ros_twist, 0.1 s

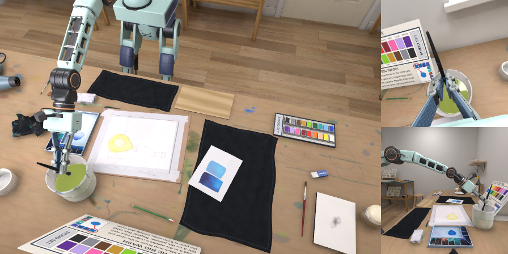R 930 105 175, 78 10 -62, 12 -99 -1, 8. Base. Camera 1142 615 936, -52 -17 -84, -28 96 -2

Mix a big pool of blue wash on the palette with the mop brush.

twist: {linear: {x: 0.004, y: 0.000, z: -0.191}, angular: {x: 0.00, y: 0.00, z: 0.00}}
gripper: {position: 0.000}
cmd_vel: {linear: {x: 0.000, y: 0.000}, angular: {z: 0.00}}
